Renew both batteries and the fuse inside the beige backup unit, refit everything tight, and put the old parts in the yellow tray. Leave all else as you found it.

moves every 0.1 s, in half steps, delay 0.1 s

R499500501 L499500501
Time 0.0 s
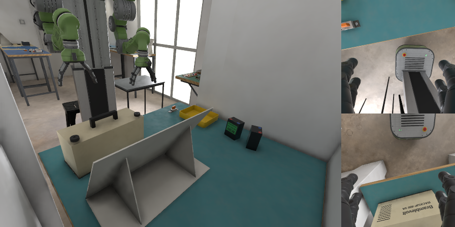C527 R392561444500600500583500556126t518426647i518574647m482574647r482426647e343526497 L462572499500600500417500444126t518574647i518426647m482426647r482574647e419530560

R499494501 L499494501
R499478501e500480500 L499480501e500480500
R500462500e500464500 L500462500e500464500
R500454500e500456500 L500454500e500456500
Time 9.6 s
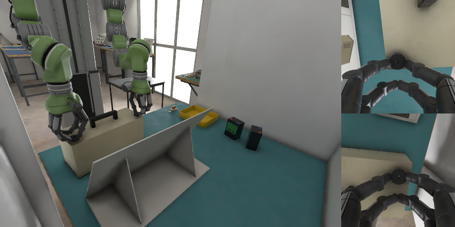C527 R421583365500600500454500411021t519483646i518520646m482505642r482494642e370514424 L471583417501600499423501564019t518516645i518481646m482495641r482505641e435537485

Lt500472485i498543473
Lt500472486i498542475m500525484r500475484
Lt500473486i498541475
R497498502500500500500 Li498541476m500524485r500476485
Li498541476
Li498541476
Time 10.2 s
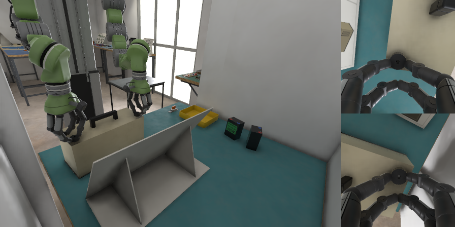C527 R421583364500600500466500406021t519483646i518520646m482505642r482494642e370514423 L470583418500600500415500553020t518517645i518481646m482495641r482505641e435537485

Li498541475
R498498504500504500500t500512495i501483494m500493496r500507496 Lt500483493i499527488m500516492r500484492
R498498504500508500500t500502499i500497499m500499499r500501499 L496498501500508500500t500497499i500505499m500503499r500497499
R499498506500522500500t500499500i500501500m500501500r500499500 L497498499500522500500t500501500i500499500m500499500r500501500
R500498507500544500500t500498500i500501500m500502500r500498500 L499498496500546500500t500501500i500499500m500498500r500502500
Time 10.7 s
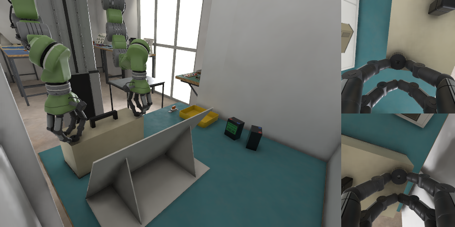C527 R421583365500600500462500407023t519482646i518522647m482506642r482493642e370514423 L470583417501600500417501556022t518518646i518480647m482494642r482506642e435537485

R504498509500570500500t500498500i500501500 L504498492500572500500t500502499i500500499m500498499r500502499
R509498513500598500500t500498500i500502500m500502500r500498500 L507498488500598500500t500503500i500500499m500498500r500502500
R513498513499614498500t500496500i500504500m500510502r500491502 L505500487500616500500t500504500i500499499m500497500r500503500
R517498510499622498500t500496500i500502500m500513504r500489504 L503500483500622500500t500501500
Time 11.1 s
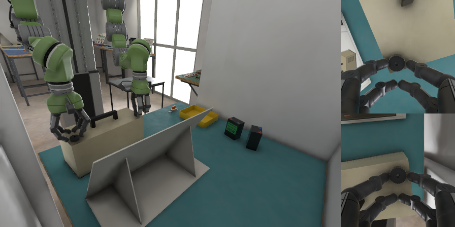C527 R422583367500600500418500442028t519479647i518523647m482508642r482491642e370516424 L471583415500600500460500592028t518520646i518476646m482492642r482508642e436536483

R518498505500624500500i500499500m500512504r500489504 L499498484500624500500i500499500m500499500r500501500
R518498502500624500500t500499500i500499500m500508503r500492503 L496496483500624500500
R518498498500624500500m500505501r500495501 L491498484500624500500i500500501m500496501r500504501
R515498494500624500500 L488498486500622500500t500501501i500501500m500491503r500509503
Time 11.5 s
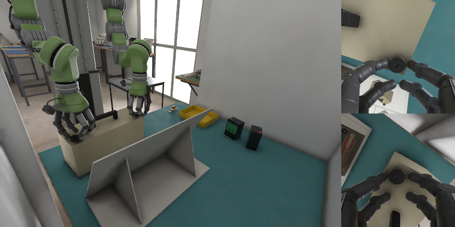C527 R426583367500600500404500527032t519476647i518524647m482521646r482479646e372520424 L471583411500600500547500589030t518521645i518476646m482490642r482510642e437533480

R513498491500622500500e514506485 L484498491499622498500t500502501i500501500m500489504r500511504
R511498488500622500500m500501500e514504485 L482498495499624498500e496494501
R507498485497624499500e513508484 L479498497500624500500m500495502r500505502e494494499
R504498485498624501500e511512485 L479500502500624500500t500501500m500497501r500503501e494494502
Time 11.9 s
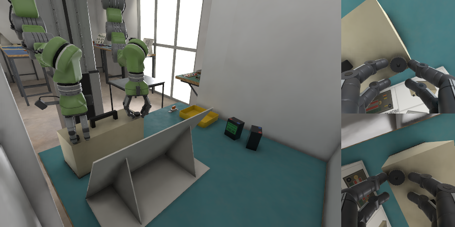C527 R429583364500600500460500592032t519476647i518524647m482523646r482477646e375521421 L468583409500600500598500520031t518523646i518476646m482480646r482520646e436530479

R500496483499624498500 L482498505500622500500e492490506
R496498483499624498500 L482500510500622500500
R490500485500622500500 L483500514500624500500m500499500r500501500
R487498487500622500500 L485498517499624498500
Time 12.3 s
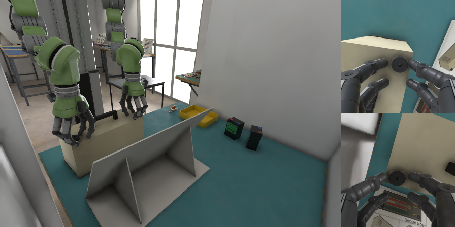C527 R429583361500600500546500589032t519476647i518524647m482523646r482477646e376524418 L464583410500600500577500437032t518524646i518476646m482477646r482522646e434529480

R484498491500624500500 L489498520499624498500
R482498495500624500500 L495498521500624500500
R482498498500616500500 L499498520500616500500
R486498500498596501500 L502498518500596500500
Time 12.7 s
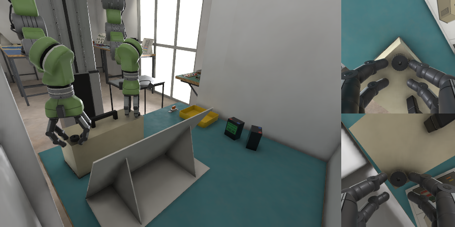C527 R425583359500600500598500520032t519476647i518524647m482523646r482477646e376527417 L463583413500600499499499400032t518524646i518476646m482477646r482523646e432529484

R489498502498568501500 L502500513502568499500
R494498502499534498500 L501500509502534499500
L499498503500510500500
R499500503500500500500
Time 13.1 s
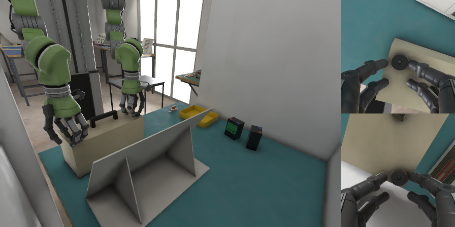C527 R424583358500600500598499480032t519476647i518524647m482523646r482477646e374529418 L463583415500600500460500409032t518524646i518476646m482477646r482523646e432528486

R499500503 Lm500499500r500501500
L499500503
Rt500502500i500498500m500499500r500501500 Lt500499500i500501500m500501500r500499500
Rt500505500i500495500m500496500r500505500 Lt500495500i500504500m500504500r500496500
Ri500495500 L499498503
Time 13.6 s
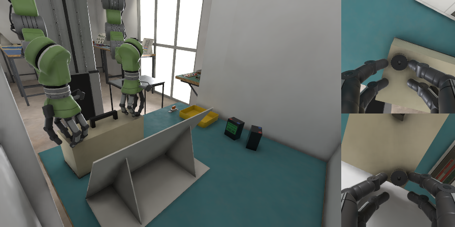C527 R424583358500600500598500480030t519477647i518523647m482523646r482477646e374529418 L463583415500600500460500408031t518523646i518477646m482477646r482523646e432528486

Rt500505500i500499500m500496500r500505500 Lt500498500i500504500m500504500r500496500
Rt500505500m500496500r500505500 Lt500501500i500504500m500504500r500496500
Rt500503499i500494498m500496499r500504499 Li500504500m500504500r500496500
Rt499516493i500473489m500478491r500522490 Lt500494498i500506498m500505498r500495498
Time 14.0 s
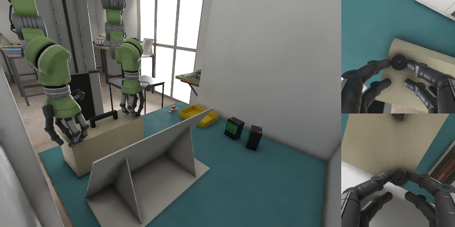C527 R424583358500600500598500480025t519482647i518523647m482518646r482483646e374529418 L463583415500600500460500408026t518522647i518481647m482482646r482518646e432528486

Rt499526486i500459478m500465480r500535479 Lt500479492i500526488m500525488r500475488
Rt500528484i500456474m500466478r500533478 Lt500466482i500542473m500540474r500460474
Rt500530484i500456474m500472482r500527483 Lt500462478i500547466m500540470r500460470
R498496501500498500500t500528485i500458476m500474484r500525485 L499498503500498500500i500546467m500532476r500468476
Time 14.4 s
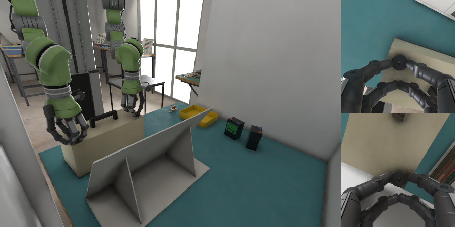C527 R424583359500600500598500480020t519484646i518520646m482506641r482496640e374529418 L463583415500600500460500408020t518520646i518483645m482495641r482505641e432528486

R503498498500476500500t500527486i500459477m500476485r500524486 L501498497500476500500t501463478i500547466m500533475r500467475
R509498496500444500500t500525488i500461479m500477487r500522487 L500500490500444500500m500533476r500467476
R515498497500412500500t500524488i500463481m500479488r500521488 L501500487500412500500t501463479
R520498501500390500500t499523489i500464482m500480489r500519489 L503500483500390500500
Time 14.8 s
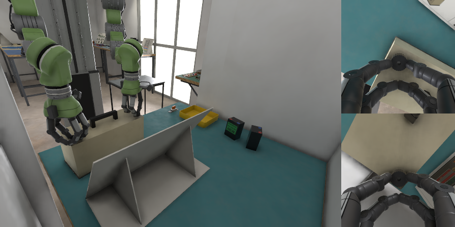C527 R425583358500600500600500506020t519484646i518520646m482506642r482496641e375528417 L463583414500600500485500401020t518519646i518483645m482495641r482505641e432528485

R519498506500378500500i500465483m500481490r500518490 L509500482500378500500
R518498509499374498500t499522490i500466484m500482490 L513500484499374498500t500464480i500546468
R515498514499374498500i500467484r500517491 L517498489499374498500m500532477r500468477
R512498518497376499500t500521491i500467485m500483491r500516491 L519498492500374500500t500466481i500545470m500531478r500469478
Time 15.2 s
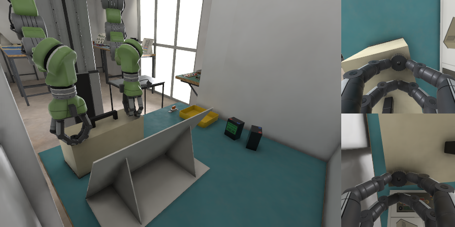C527 R428583359500600501561499579020t519484646i518520646m482506642r482496642e377526417 L464583410500600500565500424020t518519646i518483645m482495641r482505641e433529481

R509498520498376501500t500520491i500468485 L521500495500374500500
R506498523500374500500m500484492r500515492 L522500500500376500500
R499498523500374500500i500469486m500485492 L522498507500376500500t501467482i500544471m500530479r500470479
R494498523500376500500t499519491r500514492 L521498510500374500500
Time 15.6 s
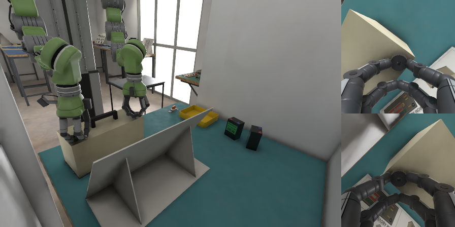C527 R429583363500600500476500597020t519483646i518520646m482506642r482496642e376524419 L467583408500600500600500502020t518519646i518483645m482495641r482505641e436530478

R490498521500376500500t499519492i500470487r500514493 L519500514500374500500
R486498519500376500500m500486493 L515498519500374500500
R484498516500376500500 L511498524500376500500
R482498512501376502500 L507500524500376500500
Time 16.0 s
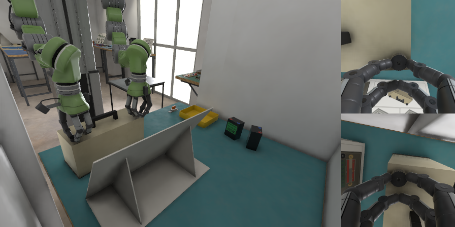C527 R427583366500600499410500543020t519483646i518520646m482506642r482495642e374523422 L471583410500600500561500579020t519519646i518483646m482495641r482505641e437531479

R480498506503376501500t500519492i500472488m500487493r500513493 L503500525500376500500
R478500503503376501500t500518492i500473488m500488494r500512494 L498498526500374500500
R480500499500376500500t500518493i500474489r500511495 L493500524501374502500t500468483i500544472m500529480r500471480
R481500494500378500500 L489500522501376502500
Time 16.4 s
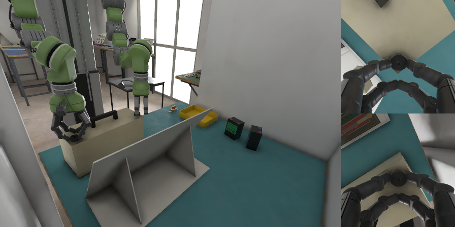C527 R424583366500600500410500456021t519483646i518519646m482506642r482495642e371520424 L473583414501600500477500597020t519518646i518483646m482495641r482505641e437534481

R483500492500392500500t500517493m500489495 L486498519500390500500
R487500492500410500500i500475490r500510495 L487498513500410500500
R492500496501444502500t499517493i500476490m500490495r500509495 L490500507500444500500
R494500499501478502500t499516494i500477491m500491496r500508496
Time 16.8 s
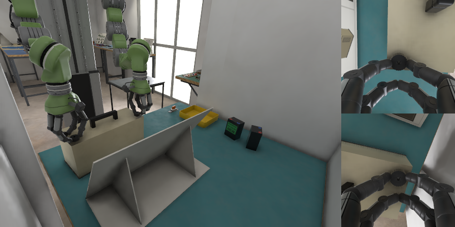C527 R421583364501600500461500408021t519482647i518519647m482506643r482495642e370517423 L471583417500600500418500557020t519519646i518483646m482495641r482505641e436537484

L497498502500496500500
Ri500478491m500492496
Rt500513495i500481493m500493497r500507497 Lt500472487i501538478m500525484r500475484
R495500503498506501500t500506498i500492498m500497499r500503499 L497500499500506500500t500488495i500518493m500511494r500489494
R495500503498512501500t500499500i500501500m500501500r500499500 L497500499500512500500t500501500i500500501m500500501r500500501
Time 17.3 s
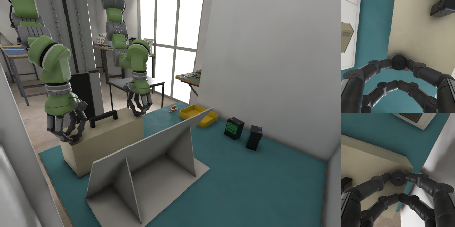C527 R421583364500600500466500406021t519482647i518520647m482507643r482495642e371517423 L470583417500600500415500553020t519519646i518483646m482495641r482505641e435537484

R497500507500532500500r500499500 L501500497500532500500t500501500i500499500m500499500r500501500
R501500509500556500500t500498500i500501500m500501500r500498500 L504500495500556500500t500501500i500499500m500499500r500501500
R505500511500586500500t500498500i500501500m500502500r500498500 L506498491500584500500t500502500i500499499m500499499r500501499
R511500512500610500500t500496499i500504499m500505500r500495500 L508498487500608500500t500503500i500498500m500498500r500502500
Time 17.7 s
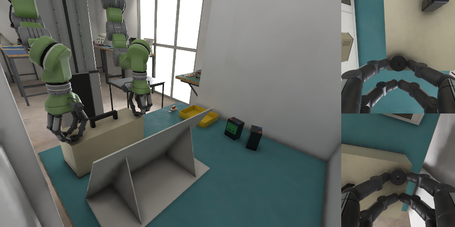C527 R421583365500600500446500416025t519480647i518521647m482508643r482493643e370518423 L471583416500600500429500571026t519521646i518479647m482493642r482507642e436536483

R515498511500620500500t499495500i500504500m500511502r500488503 L506498484500620500500i500499499m500498500r500502500
R518498509500622500500t499496500i500501500m500512503r500487503 L503498483500622500500t500500499
R519498504498624501500t499500500m500510503r500489503 L496498483500624500500t500498500m500497501r500503501
R517498500498624501500i500499500 L494498485499624498500t500499501m500490503r500510503
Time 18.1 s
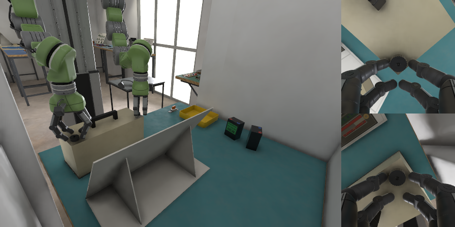C527 R424583367500600500402500482034t518475647i518525647m482517645r482484645e372521424 L472583413500600500503500600029t519523646i518478646m482491642r482509642e437534480

R517498496499624498500t500502500m500503501r500496501 L488498486500624500500t500501501i500499501m500489504r500511504
R514498493499624498500 L485498489500622500500m500490503r500510503
R512498489500624500500 L483498492500622500500m500494502r500506502
R510498486500622500500m500501500 L481500496500624500500m500496501r500504501
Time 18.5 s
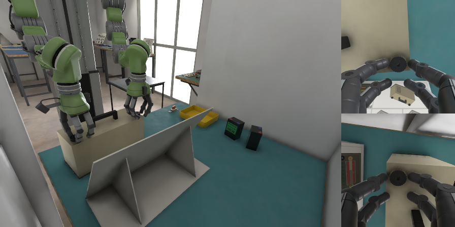C527 R428583365500600500425500566031t518476647i518524647m482523647r482477646e374524422 L470583409500600500580500560030t519523647i518477646m482481646r482519646e437531478

R506498484500622500500 L480498499500624500500
R501498484499624498500 L481498504500624500500m500498500r500502500
R496498483497624499500 L482498510498624501500
R491498484498622501500e505502487 L483498514498622501500
